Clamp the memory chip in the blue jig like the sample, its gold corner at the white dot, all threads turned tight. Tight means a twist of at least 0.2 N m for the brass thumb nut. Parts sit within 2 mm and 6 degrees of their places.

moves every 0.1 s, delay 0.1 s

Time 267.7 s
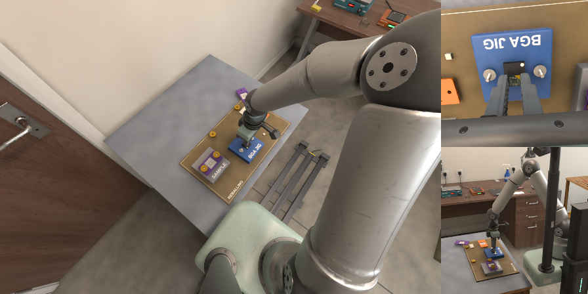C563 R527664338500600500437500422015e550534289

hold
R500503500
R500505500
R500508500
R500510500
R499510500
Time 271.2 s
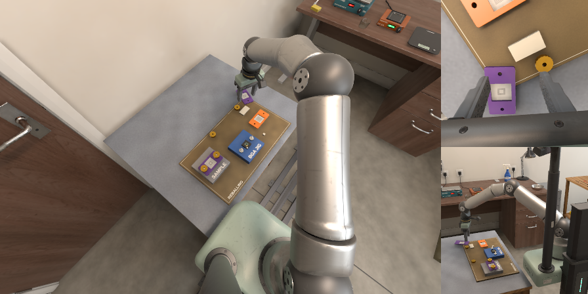C563 R529666397500600499411499455062e547569318

R500511522501504500500
R500509511501502500500
R501504504
hold
hold
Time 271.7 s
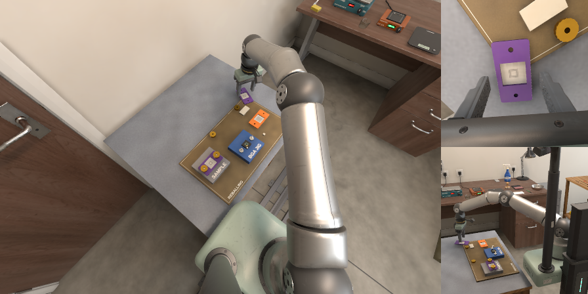C563 R530671408500600500408500461062e544583324

R500500500
R500501500
R500505500
R500509501500499500500
R500513501
R500514500
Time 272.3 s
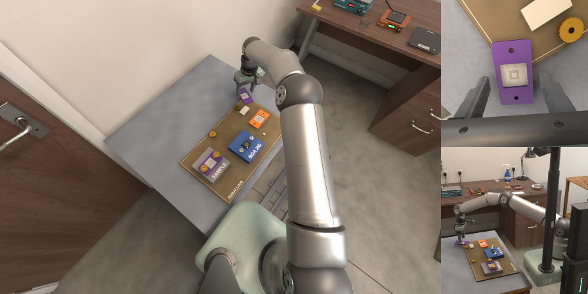C563 R530675408500600500408500460062e544585324

R500511500
R500507501
hold
hold
R500500500500500500482
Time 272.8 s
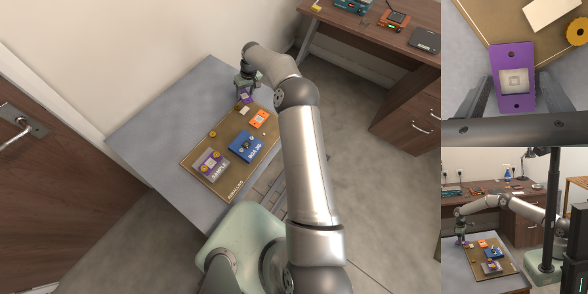C563 R530678408500600500408500460062e544587325

hold
hold
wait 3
R500493498500499500500
R500487495500496500500
R500481484500486500500
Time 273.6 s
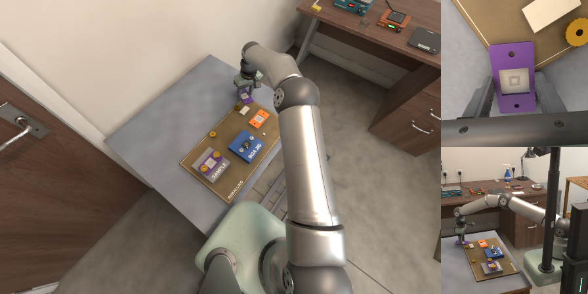C563 R530676408500600500409500459049e545584324

R499479470500475500500
R498479459500467500500
R498484454500462500500
R498488453499460500500
R498489452499460500500
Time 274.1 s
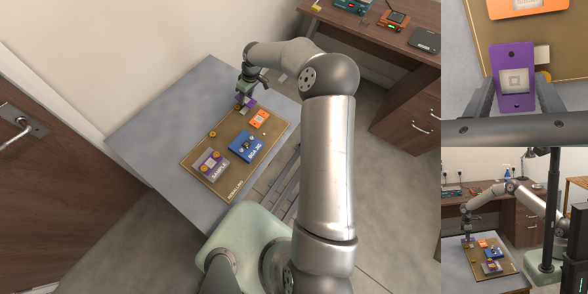C563 R529667388500600501445501417049e552559312

R498491451499460500500
R498492451499460500500
R498494452499460500500
R498496452500460500500
R498497452500460500500
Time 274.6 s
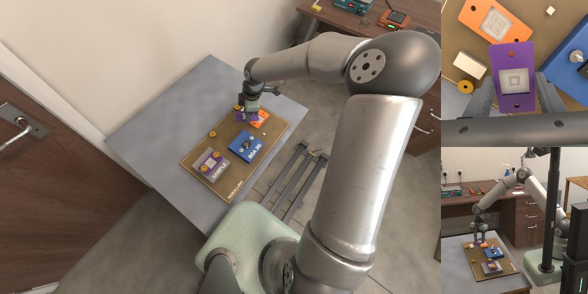C563 R528662365500600500511500401049e559546302

R498499453499461500500
R498502459499465500500
R498504467500472500500
R499506479500482500500
R500507489499490500500
